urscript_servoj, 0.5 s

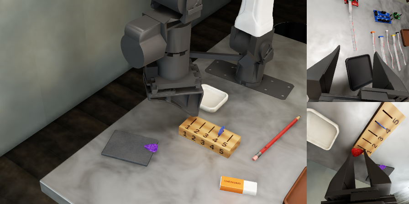R joints -14 1 121 60 90 34, 282 -328 753, -2 1 -100, 75 66 -1, 25. L joints -51 -7 135 57 41 109, 318 373 813, 55 -52 -65, -41 -85 33, 75. Camera 870 -51 1275, -66 -42 -62, -55 84 2
servoj([-0.2432, 0.0139, 2.1080, 1.0413, 1.5636, 0.6016]) # right
rq_move(170) # right
servoj([-0.8963, -0.1198, 2.3575, 0.9918, 0.7129, 1.8991]) # left
rq_move(0) # left

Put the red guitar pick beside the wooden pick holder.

servoj([-0.2540, 0.0139, 2.1594, 0.9829, 1.5579, 0.5834]) # right
rq_move(174) # right
